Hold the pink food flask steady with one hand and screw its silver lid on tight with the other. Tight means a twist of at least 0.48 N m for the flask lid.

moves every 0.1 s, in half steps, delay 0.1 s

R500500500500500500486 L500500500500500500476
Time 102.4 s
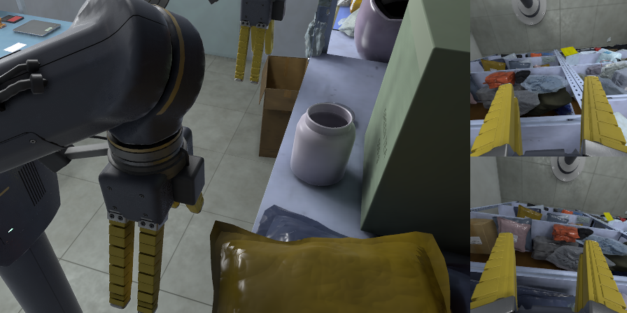C541 R480591315500600500525500597110e402568307 L510591431500600500525500597110e447568476

R499498506497488494500 L503496492500512498500
R495492513495466486500 L510490479499530492500
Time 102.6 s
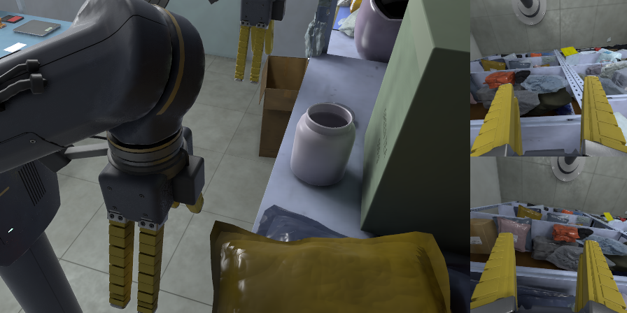C541 R480591316500600500524500597110e402568307 L510591431500600500526500597110e447568477

R492488519492446479500 L517482464499550488500
R490484523490434475500 L522476456498564484500
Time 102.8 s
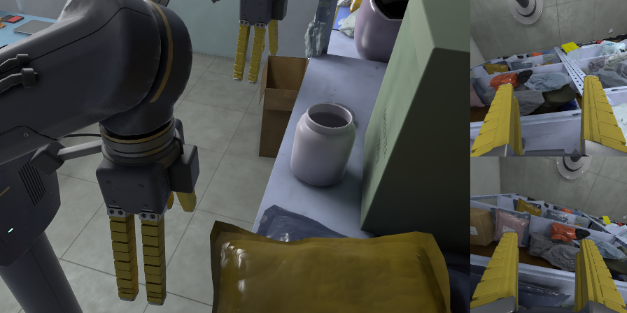C541 R480590317506600498510501600097e400568305 L512590428503600499538499592109e447568475

R493484527485428473500 L523474452500572482500
R493484529481426472500 L523474452502572480500
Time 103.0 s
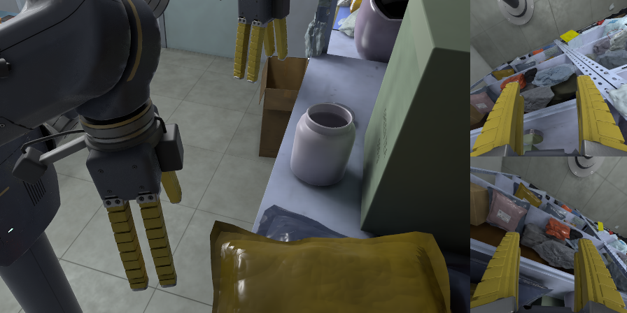C541 R479589320516599496485506599096e396567301 L514587423508600497560497580088e447568471

R493484531479428472500 L523472452504572480500
R493484529477428472500 L525472449504572480500
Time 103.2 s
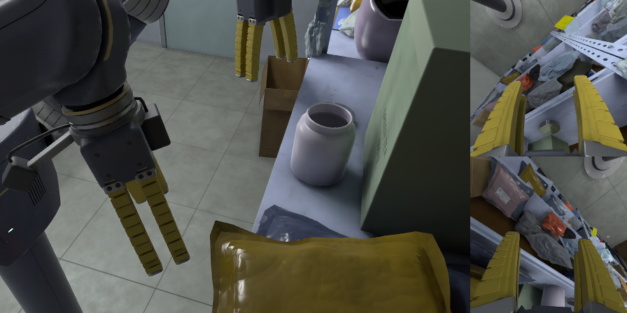C541 R478587323527596495461516591096e392568296 L516585418514599496578491562086e447568467

R497486526473430472500 L525474449506572477500
R499486526469430473500 L526476453508572477500
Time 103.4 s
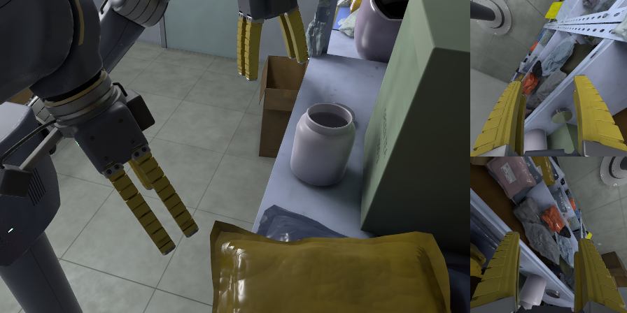C541 R477586326538592495442528576096e388568292 L519582413520598493590485540086e447568462

R499486528467432473500 L522476456510572475500
R501484528465434471500 L522480458512572475500
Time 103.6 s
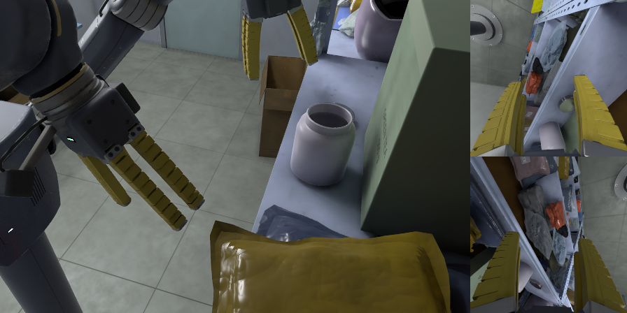C541 R477584329548588495429542556096e385569289 L521579409526596490596476515086e448569458

R504486526463436471500 L520482462514570475500
R509486527459438470500 L521484466516568474500
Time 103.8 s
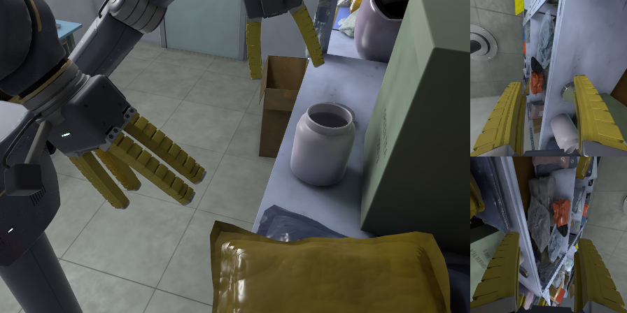C541 R477582331558581496424556532096e383571286 L523577404531594487594468489086e448569456

R512488525457440470500 L521486468515568472500
R514488525455442468500 L519488470517568472500
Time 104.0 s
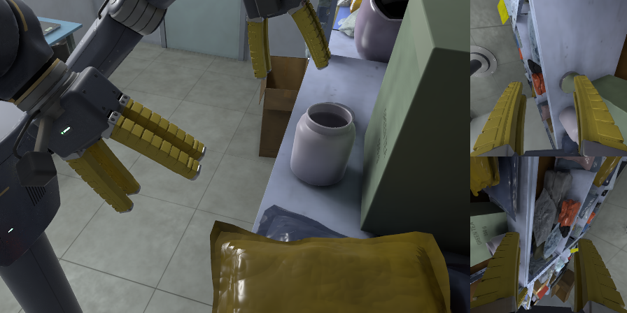C541 R478581334567574498426567506096e381573283 L526576401536592484585461466086e448570454

R518488524453444468500 L518490474517568470500
R522488524451446467500 L516492474519566470500
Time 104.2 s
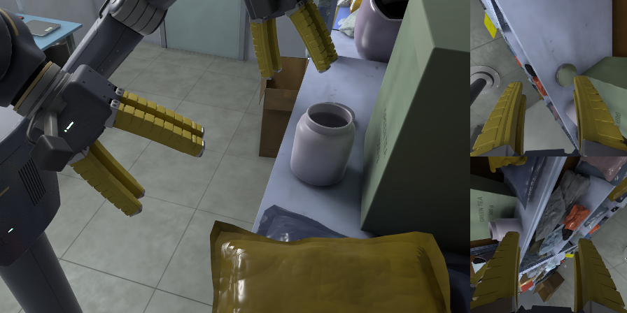C541 R480580337575566501436574479096e380575280 L527575398541589481570456444086e448570455

R530490523448450465500e500522478 L516492480521566468500
R536492523446452463500e504522480 L514494481523564466500
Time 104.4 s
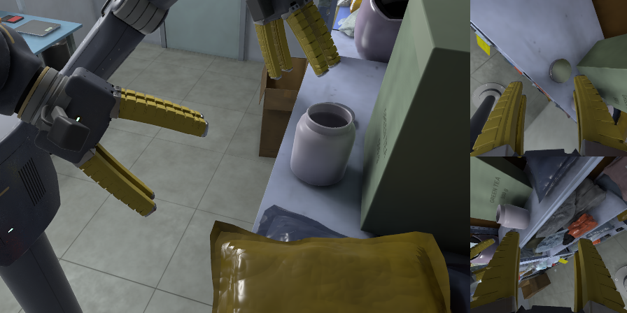C541 R482579339582557505451574455096e380577278 L529574395545586477549454426086e449570457

R544494520446456461500e512524481 L514496483523562466500
R554494519444458459500 L515496485523562466500
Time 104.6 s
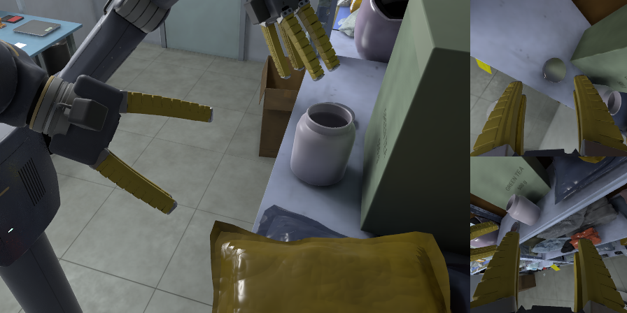C541 R486578341588547509470569434096e381579276 L531573393550582473525457413086e449570460

R564498516442462457500 L515498485525562465500
R572498515442466457500 L513502487527560463500
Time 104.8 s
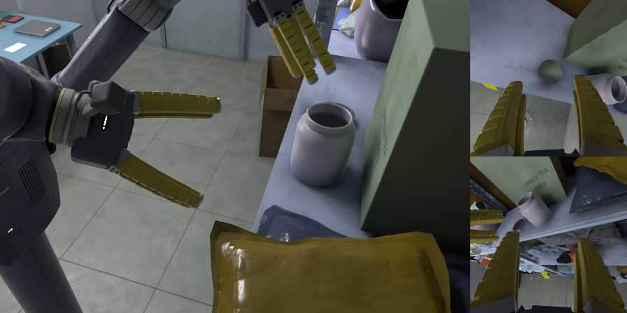C541 R492577343592536513490556418096e383582274 L532573392553579469500463407086e450571464

R576500515441472455500 L513502489528558461500
R576500515443476455500e542528500 L511502491528556459500
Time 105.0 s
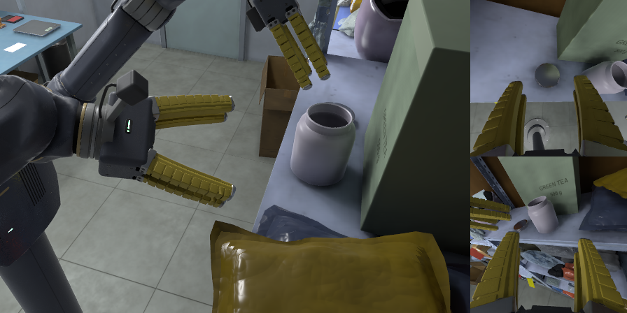C541 R500577345595525518507538408096e386585273 L533573390556575465476474406086e452572467

R565502512450480461500e536526501 L509502493525548465500
R549500509463486467500e532522501 L506502495519536472500
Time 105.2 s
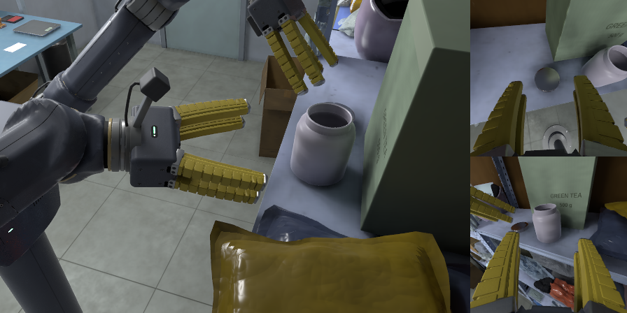C541 R508577346597514522519517403096e391588273 L534573389560570461455489411086e453573471

R531500505478492478500 L504500496510522483500
hold
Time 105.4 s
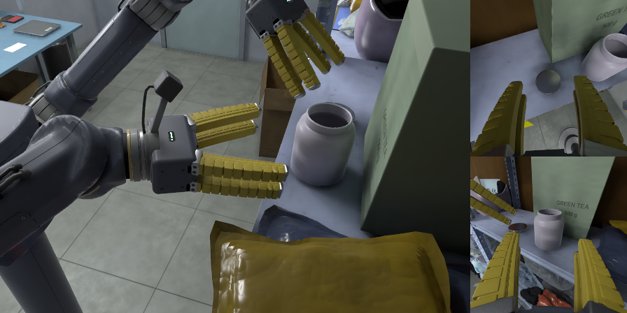C541 R512577347597507524524502403096e394590273 L535573389561567459445499417086e454574474

R502498500 L502502500
L500502500500500500500
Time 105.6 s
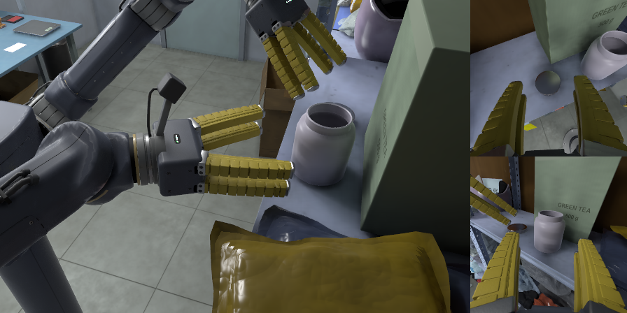C541 R513577347597505525525500403096e395591273 L535574389561567458443500418086e454575475

hold
L500500502
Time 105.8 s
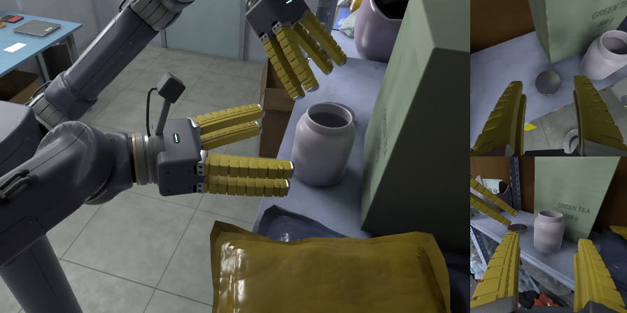C541 R513577347597505525525500403096e395591273 L535574389561567458443500418086e454575475

R500500500
L500498502
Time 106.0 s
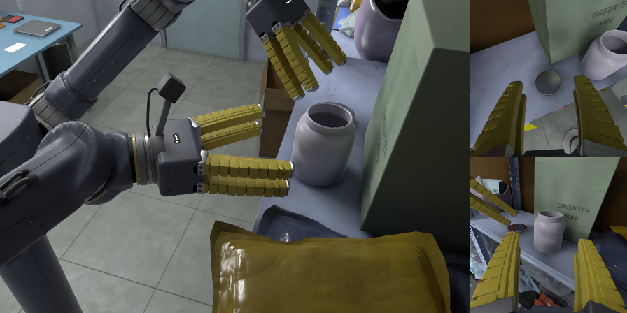C541 R513577347597505525525500403096e395591273 L535574389561567458443500418086e454575475

hold
hold
R504500502 L502504500
